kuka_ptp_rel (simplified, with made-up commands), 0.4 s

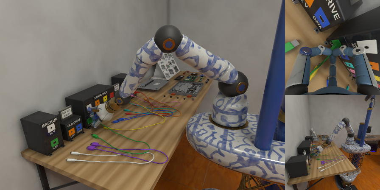R joints -40 50 -24 103 21 -16 70, 679 176 41, 77 -1 -63, 30 -87 39, 4, tips 0 -10 132, 8 4 131, -9 6 133. Torso joints 496. Base. Camera 42 841 494, 43 -83 -34, -89 -45 -4

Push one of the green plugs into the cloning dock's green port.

PTP_REL {A1 1.72, A2 0.72, A3 1.21, A4 -2.08, A5 -0.88, A6 0.91, A7 0.12}
GRIP(0.0)
SET_thumb({thumb_x 0.0, thumb_y 3.2, thumb_z -1.5})
SET_index({index_x -2.6, index_y -1.6, index_z -2.3})
SET_middle({middle_x 2.8, middle_y -2.5, middle_z -2.6})
